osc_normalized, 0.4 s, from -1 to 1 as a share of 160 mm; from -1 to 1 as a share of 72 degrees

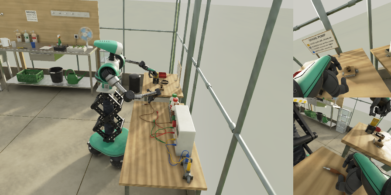R 429 -45 38, -35 -5 -94, -15 99 0, 14, tips 17 27 106, 17 67 108, 6 43 74, -10 40 66, -21 40 59. L 473 285 204, 28 -25 -93, -93 -30 -20, 14, tips 18 -26 106, 17 -67 108, 7 -43 74, -10 -40 66, -22 -39 59. Base. Camera 466 -2036 1111, -3 89 -45, 100 5 5

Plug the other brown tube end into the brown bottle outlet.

[-0.031, 0.005, -0.035, 0.001, 0.000, 0.014, 0.85, 0.000, 0.047, -0.015, 0.009, -0.050, -0.018, 0.000, 0.000, -0.016, 0.001, 0.009, -0.005, 0.000, 0.000, 0.000, 0.000, 0.000, 0.000, 0.000, 0.000, 0.000, 0.71, 0.000, 0.000, 0.000, 0.000, 0.000, 0.000, 0.000, 0.000, 0.000, 0.000, 0.000, 0.000, 0.000, 0.000, 0.000, 0.000, 0.000, 0.000]
